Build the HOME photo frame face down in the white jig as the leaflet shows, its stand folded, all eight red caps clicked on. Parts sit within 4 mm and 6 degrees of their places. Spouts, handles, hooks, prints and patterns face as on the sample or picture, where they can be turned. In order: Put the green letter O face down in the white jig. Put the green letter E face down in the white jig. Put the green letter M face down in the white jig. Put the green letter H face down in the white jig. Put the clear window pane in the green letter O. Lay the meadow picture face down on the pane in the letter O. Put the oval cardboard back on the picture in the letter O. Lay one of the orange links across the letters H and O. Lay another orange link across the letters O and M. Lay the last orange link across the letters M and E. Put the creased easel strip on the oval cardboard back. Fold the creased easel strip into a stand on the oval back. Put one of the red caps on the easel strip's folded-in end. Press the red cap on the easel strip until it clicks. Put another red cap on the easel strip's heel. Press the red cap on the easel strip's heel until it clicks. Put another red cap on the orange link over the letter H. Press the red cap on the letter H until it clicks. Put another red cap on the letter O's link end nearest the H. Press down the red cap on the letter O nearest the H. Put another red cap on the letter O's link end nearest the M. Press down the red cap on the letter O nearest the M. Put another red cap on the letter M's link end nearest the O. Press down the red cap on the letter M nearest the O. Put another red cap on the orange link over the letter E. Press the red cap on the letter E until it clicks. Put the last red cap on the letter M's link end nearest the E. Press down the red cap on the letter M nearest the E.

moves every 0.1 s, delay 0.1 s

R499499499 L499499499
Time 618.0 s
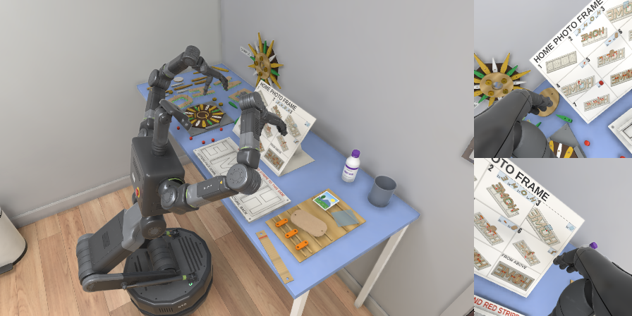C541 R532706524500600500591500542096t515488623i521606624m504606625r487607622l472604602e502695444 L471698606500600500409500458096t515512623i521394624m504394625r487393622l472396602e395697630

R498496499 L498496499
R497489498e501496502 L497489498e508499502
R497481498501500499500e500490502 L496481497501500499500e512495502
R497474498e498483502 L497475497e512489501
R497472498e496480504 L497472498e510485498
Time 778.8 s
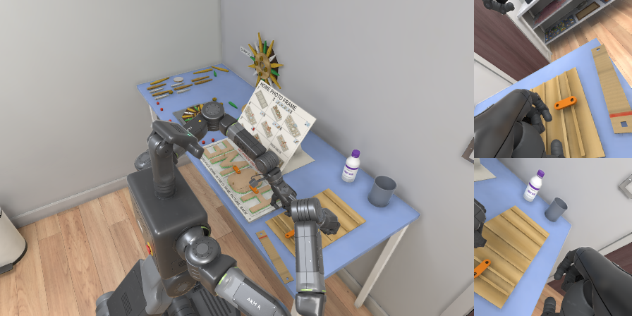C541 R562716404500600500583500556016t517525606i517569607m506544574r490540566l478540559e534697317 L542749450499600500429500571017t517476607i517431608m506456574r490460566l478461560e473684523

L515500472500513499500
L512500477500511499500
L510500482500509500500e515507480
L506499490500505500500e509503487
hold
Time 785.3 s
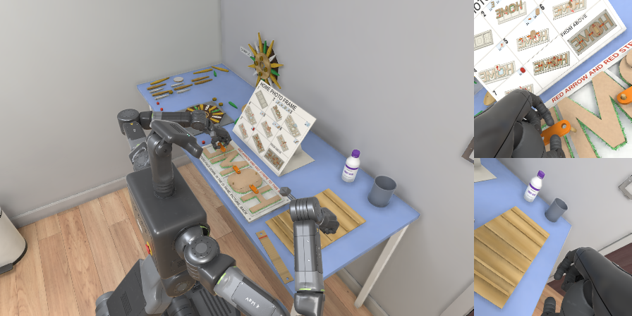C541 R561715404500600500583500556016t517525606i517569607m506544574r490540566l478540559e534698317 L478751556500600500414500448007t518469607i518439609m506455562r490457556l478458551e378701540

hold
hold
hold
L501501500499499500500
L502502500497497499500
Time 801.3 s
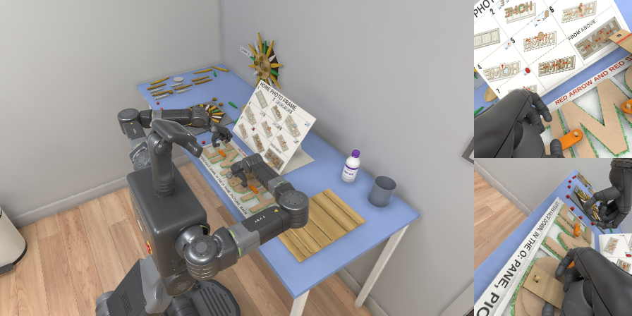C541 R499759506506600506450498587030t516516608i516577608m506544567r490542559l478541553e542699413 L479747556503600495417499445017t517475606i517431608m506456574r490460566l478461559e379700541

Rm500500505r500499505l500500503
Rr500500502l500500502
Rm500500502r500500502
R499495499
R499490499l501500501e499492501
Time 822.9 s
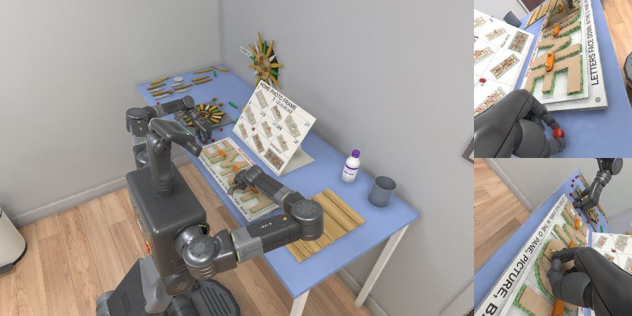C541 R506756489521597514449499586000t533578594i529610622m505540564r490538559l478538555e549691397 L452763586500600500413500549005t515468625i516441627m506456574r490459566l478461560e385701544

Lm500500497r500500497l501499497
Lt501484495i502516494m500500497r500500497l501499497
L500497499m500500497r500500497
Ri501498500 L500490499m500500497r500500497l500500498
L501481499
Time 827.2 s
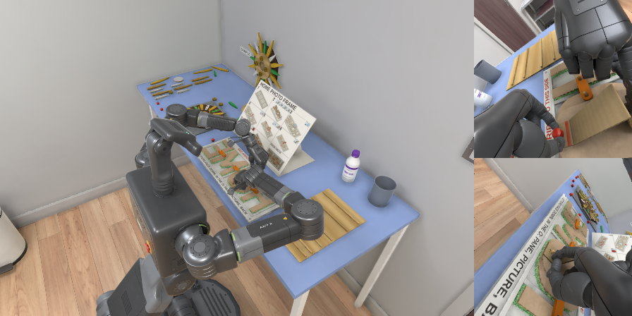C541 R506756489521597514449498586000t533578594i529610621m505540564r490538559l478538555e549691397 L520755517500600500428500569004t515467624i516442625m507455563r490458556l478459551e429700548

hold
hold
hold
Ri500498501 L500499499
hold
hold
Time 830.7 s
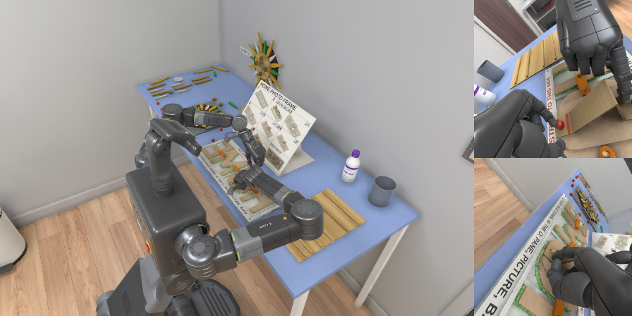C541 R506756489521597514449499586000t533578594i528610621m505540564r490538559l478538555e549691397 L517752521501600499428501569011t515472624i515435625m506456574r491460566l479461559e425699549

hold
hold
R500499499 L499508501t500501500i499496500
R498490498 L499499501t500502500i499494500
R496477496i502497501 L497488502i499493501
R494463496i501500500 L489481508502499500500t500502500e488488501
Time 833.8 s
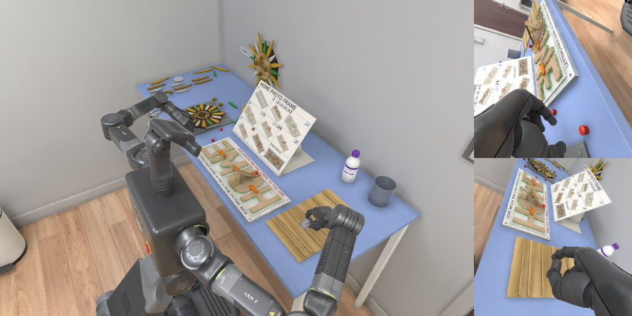C541 R561716404500600501491499600000t533578594i529609621m505540564r490538559l478538555e531691315 L434749594536586537429500570016t515475624i515432626m506456574r491460566l479461559e363700531

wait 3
R502500501 L501500500
hold
hold
L501499500
hold
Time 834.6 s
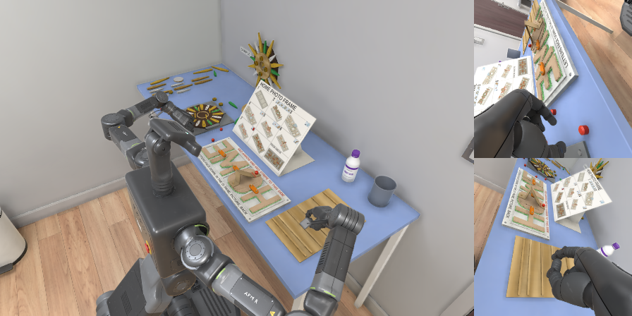C541 R561716404500600500491500600000t533578594i529609621m505540564r490538559l478538555e532690316 L434750595536586537429500570016t515475624i515432626m506456574r491460566l479461559e364700531

hold
Re502506501 L498510497e498508497
L496520495
L497528496
L501524499
L503522502
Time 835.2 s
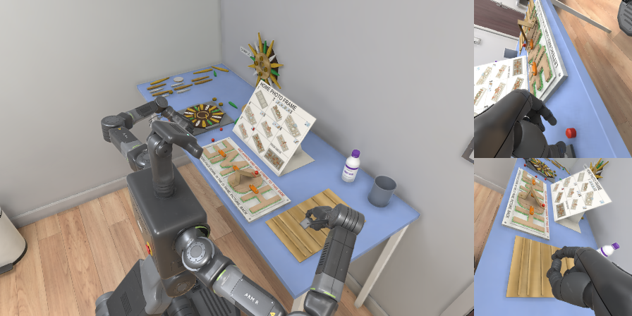C541 R561716404500600500491500600000t533578594i529609621m505540564r490538559l478538555e532692316 L433758593536586537428500570016t515475624i515432626m506456574r491460566l479461559e363702530

L505515504
L504507503
L502502501
hold
hold
Lt500498500i500504500
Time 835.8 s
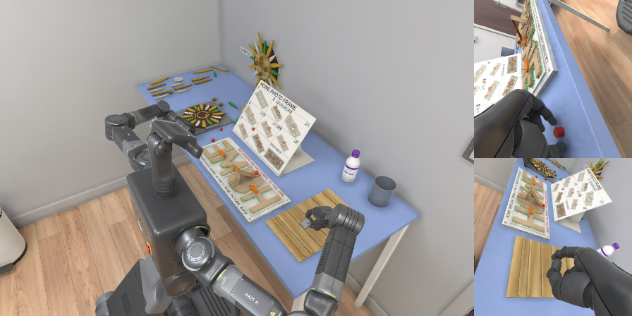C541 R561716404500600500491500600000t533578594i529609621m505540564r490538559l478538555e532692316 L434764595536586537429500570016t515475624i515432626m506456574r491460566l479461559e365702532

Lt500495500i500506500
Li500506500
Lt500496500i500506500
Lt500496500i501506500
Lt500496500i501507500
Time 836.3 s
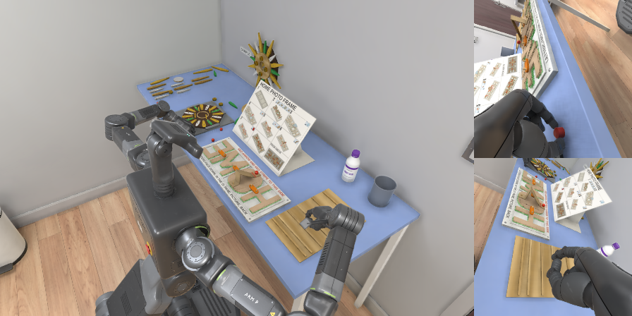C541 R561716404500600500491500600000t533578594i529609621m505540564r490538559l478538555e532692316 L434763595536586537429500570007t515469624i515439626m506456574r491460566l479461559e365702532

Lt500498500i500504499
Lt501492498i501509497m500500498r499500498l500499499
Lt502486495i503514494m500500497r500500497l500500497
Lt502484494i503515494m500500497r500500497
Lt502482494i503516494m500500497r500500497l501500497
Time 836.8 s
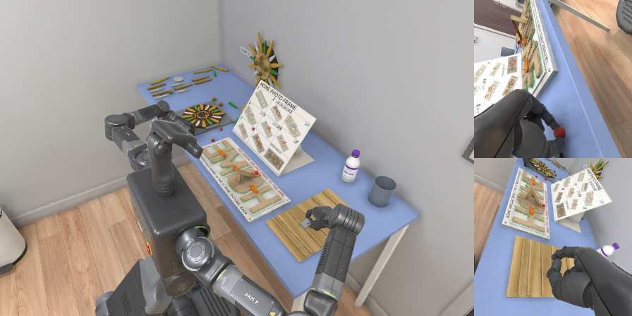C541 R561716404500600500491500600000t533578594i529609621m505540564r490538559l478538555e532692316 L434763595536586537429500570004t515468624i516443625m506456572r490460564l479461557e365702532

Lt502483495m500500497r500500497
L501498500m500500497r500500497l501499498
L501491500t502484495m500500497r500500497l500500498
L501482499
L502471498m500500497r500499497l500499498
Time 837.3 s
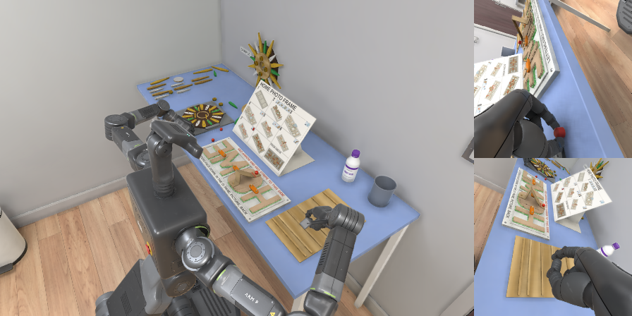C541 R561716404500600500491500600000t533578594i529609621m505540564r490538559l478538555e532692316 L434762595536586537428500570003t515468624i517442626m506456567r491460560l479460554e365702532

L504465495
L510464484500503500500t503484495m500500497
L518469471500507500500r499499499l500499499
L525479460500510500500
L529490455500511500500m500499499r499499499
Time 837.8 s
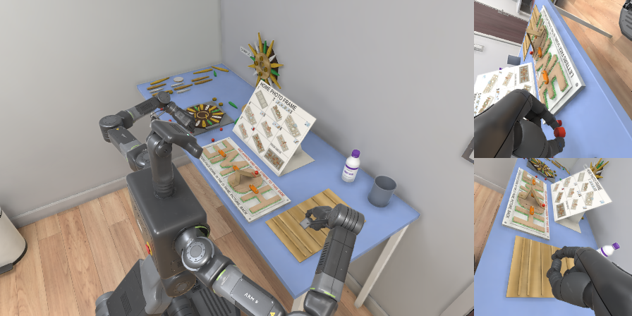C541 R561716404500600500491500600000t533578594i529609621m505540564r490538559l478538555e532692316 L439746587538586535433500574004t516468624i517442626m506456564r490459557l479459551e362702529

L531497452499512500500
L531499452499512500500
L531499452499512500500r500498499e503503503
L531500452500512500500
L531499452500512499500
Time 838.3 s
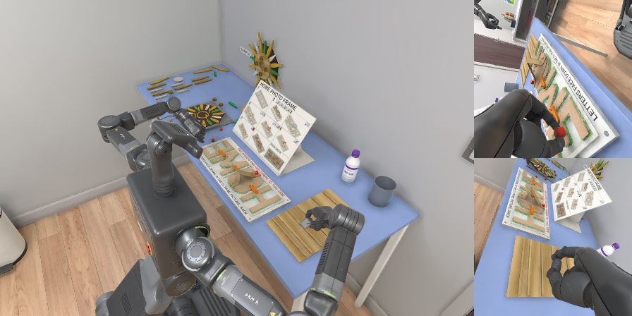C541 R562716404500600500491500600000t533578594i529609621m505540564r490538559l478538555e532692316 L454745563544586526449500586004t516468624i517442626m506455563r490457556l478458551e361701529

L531500452500512500500
L531499452499512500500
L531499452499512500500
L531499452499512499500
L531500452500512499500
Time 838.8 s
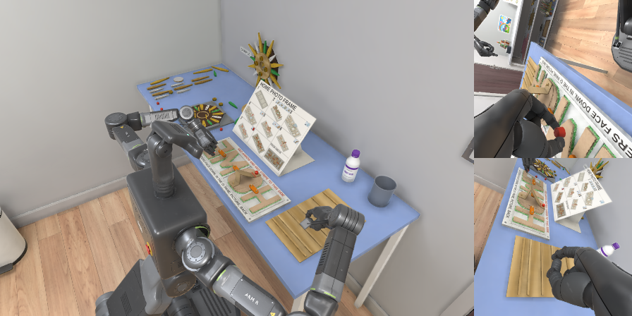C541 R562716404500600500491500600000t533578594i529609621m505540564r490538559l478538555e532692316 L470745538549586517468500595004t516468624i517442626m506455563r490457556l478458551e367701533

R500500500 L530500453500512500500
L530499452500512500500
L529499455500511500500
L528500457499511500500
L524502462499510500500t503483495e537497515
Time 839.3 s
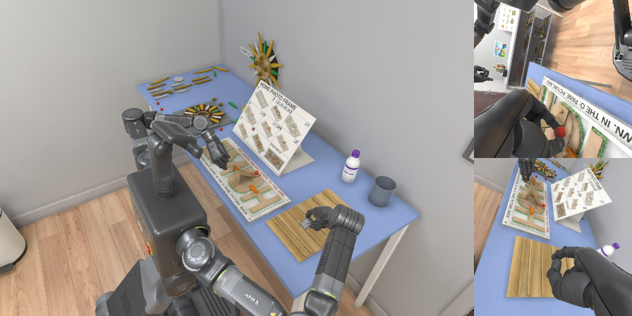C541 R562716404500600500491500600000t533578594i529609621m505540564r490538559l478538555e532692316 L485745514551586507488499599004t516468624i517442626m506455563r490457556l478458551e383701542

L520504468500508499500e532497510
L514509479500505499500
L508514488
L502511496500501500500
L500503499
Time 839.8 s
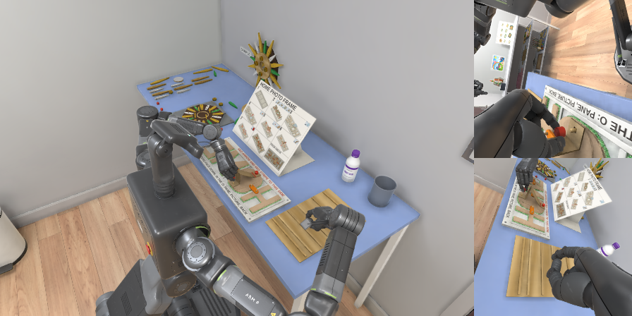C541 R562716404500600500491500600000t533578594i529609621m505540564r490538559l478538555e532692316 L493749501551586501498500600004t516467624i517442626m506455563r490457556l478458551e397701547

hold
L500499500
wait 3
L499500501
L498500501
hold
hold
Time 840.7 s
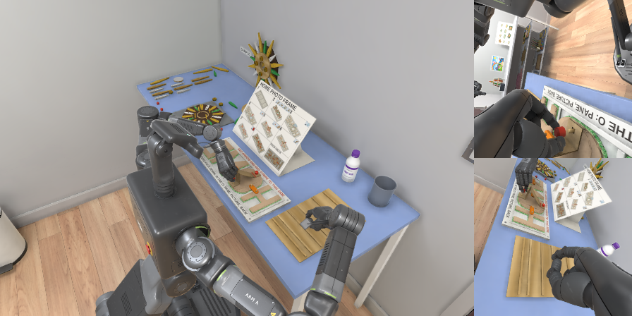C541 R562716404500600500491500600000t533578594i529609621m505540564r490538559l478538555e532692316 L492750502551586501498500600004t516467624i517442626m506455563r490457556l478458551e397701547

hold
L500502500500500497500
L500504499500500494500
L500506499500500493500
L499506499500500493500
L499507500
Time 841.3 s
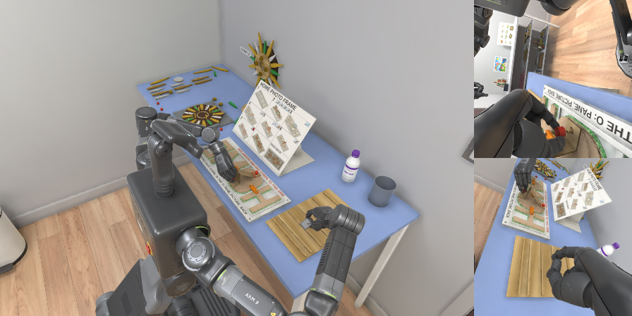C541 R562716404500600500491500600000t533578594i529609621m505540564r490538559l478538555e532692316 L493751501557582501498500600004t516467624i517442626m506455563r490457556l478458551e395702547

L500508500
L500508500
L500507500500501500500
L500504500
hold
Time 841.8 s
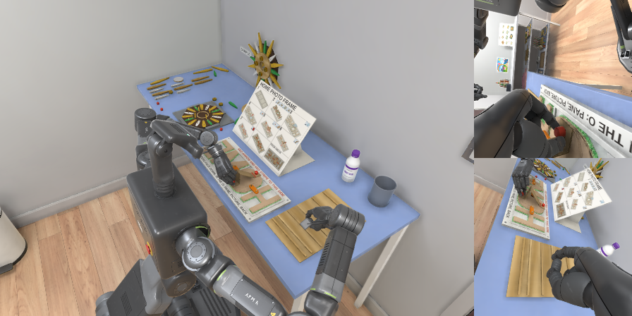C541 R562716404500600500491500600000t533578594i529609621m505540564r490538559l478538555e532692316 L492755501560580501499500600004t516467624i517442626m506455563r490457556l478458551e394703546

hold
hold
Lt502492498i500508498
Lt501500500i500501500
Lt500501500i500499500
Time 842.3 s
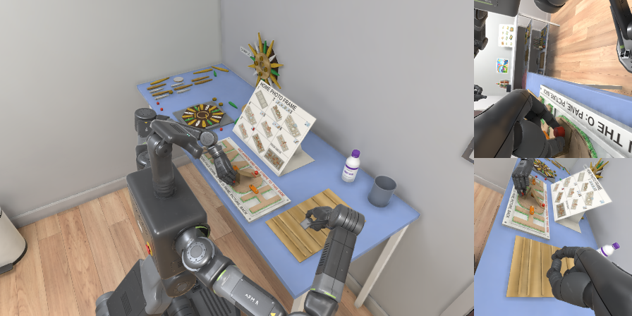C541 R562716404500600500491500600000t533578594i529609621m505540564r490538559l478538555e532692316 L492755501560580501499500600004t516467624i517442626m506455563r490457556l478458551e394703546

Lt500502500i500499500
Lt500502500i500498500
Lt500502500i500497500
Lt500504500i499493499m500502503r500502504l500500502
Lt500502500i499492499m500501503r500501503l500501503
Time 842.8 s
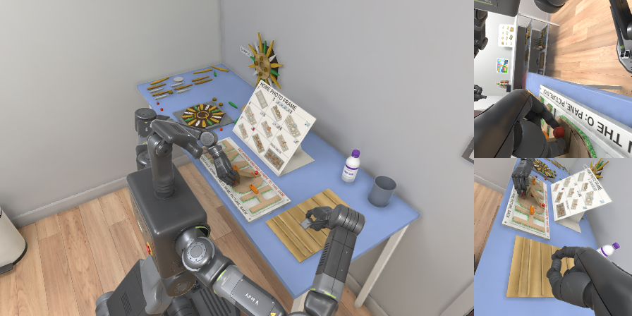C541 R562716404500600500491500600000t533578594i529609621m505540564r490538559l478538555e532692316 L492755501560580501499500600008t515471624i517440626m506455563r490457556l478458551e394703546

Li499492499m500501507r500502507l501502506
Li499498500m500500505r500500504
Li499501501r500500504l500500503
L500498500i500503501m500500502r500500502l500500502
L500495500m500500502r500500502
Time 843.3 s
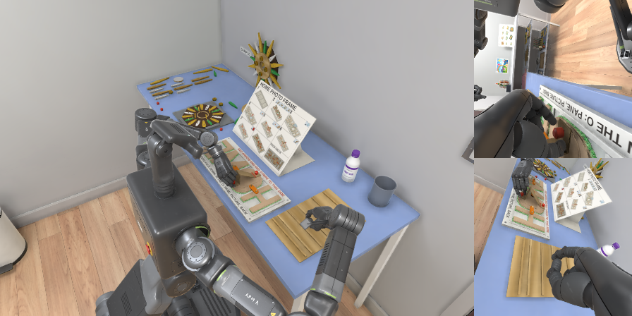C541 R562716404500600500491500600000t533578594i529609621m505540564r490538559l478538555e532692316 L492756501560580501499500600013t515472624i515432625m506456570r490459563l479460557e394703546

L500491500m500500502
L500489500m500500502r500501501l500500501
L500489500m500500502r500501501
L499491506500500503500m500500502
L498495516500500508500
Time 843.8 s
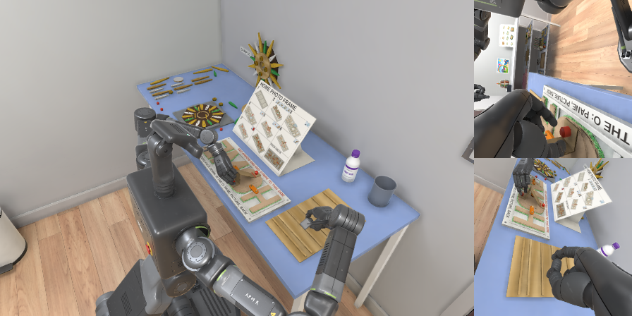C541 R562716404500600500491500600000t533578594i529609621m505540564r490538559l478538555e532692316 L493752501560580501499500600012t515473624i515434626m506457573r490459565l478461559e393703546

L498499518500500509500
L499503511
L500507503500500502500
L499510500
L499512501
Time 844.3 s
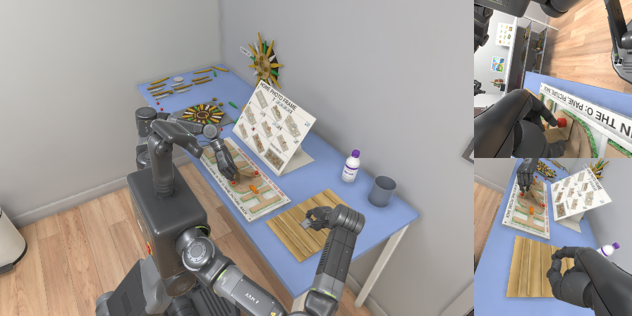C541 R562716404500600500491500600000t533578594i529609621m505540564r490538559l478538555e532692316 L492752506552585500499500600012t515472624i515434626m506457574r490460566l478461559e395702547

hold
hold
hold
L498499501t500502500i501497500
L495489503501499502500
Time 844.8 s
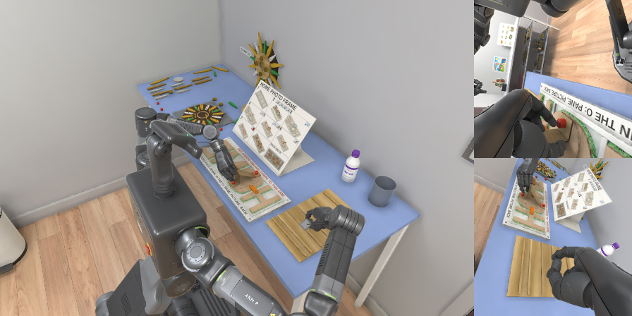C541 R561716403500600500491500600000t533578594i529609621m505540564r490538559l478538555e532692316 L492752506553585500499501600012t515472624i515434625m506457574r490460566l478461559e395703547

L491483513499495503500i500497500
L486483525498490504500i499499500
L484490535496485505500i499500500
L486496541495482506500
L488500543495481507500
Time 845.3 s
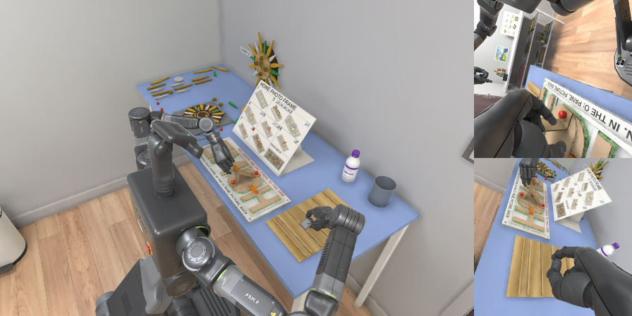C541 R562716404500600500491500600000t533578594i529609621m505540564r490538559l478538555e532692316 L486746515548588504487503599015t515474624i515431625m506457574r490460566l478461559e387701544

L489501543495481507500
L489501543495481507500
L490501543495481507500
L490501542495481507500
L490501541495482507500
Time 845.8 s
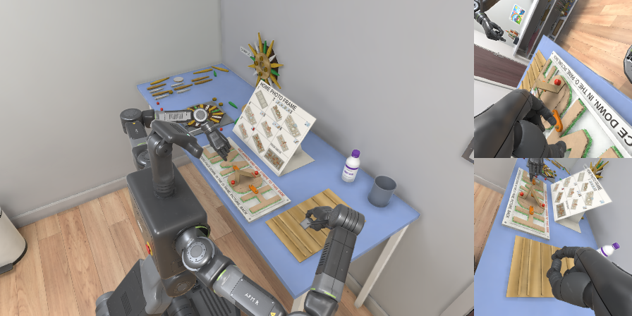C541 R562716404500600500491500600000t533578594i529609621m505540564r490538559l478538555e532692316 L481747535536593508457509590015t515474624i515431625m506457574r490460566l478461559e380701541

L489501541495482507500
L490501542495481507500
L490501542495481507500
L490501542495481507500
L489501542496481507500
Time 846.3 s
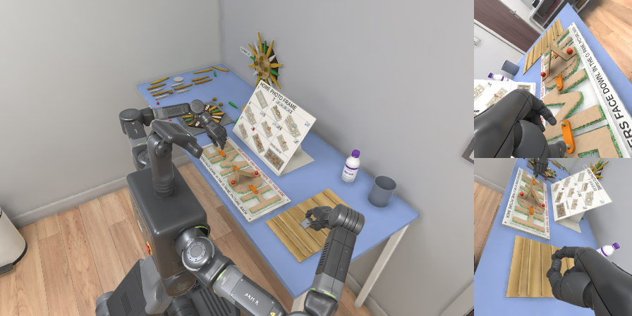C541 R562716404500600500491500600000t533578594i529609621m505540564r490538559l478538555e532692316 L474748558520598508427509568015t515474624i515431625m506457574r490460566l478461559e380701541

L489501542496481507500
L490501541496482506500
L491501540496483506500
L491501536496485506500
L492501531497487505500
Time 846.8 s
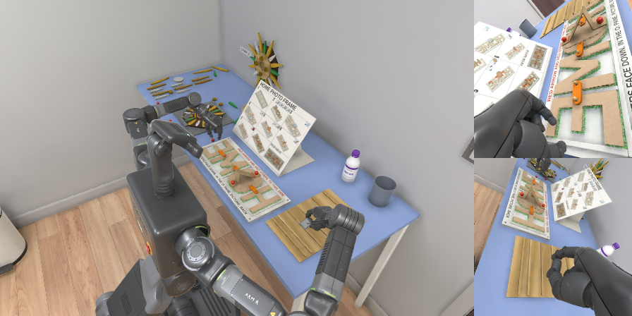C541 R561716404500600500491500600000t533578594i529609621m505540564r490538559l478538555e532692316 L468749579507600504409505541015t515474624i515431625m506457574r490460566l478461559e384701543

L494501525497490504500e511496505
L495500520498492503500
L498498512499495502500
hold
hold
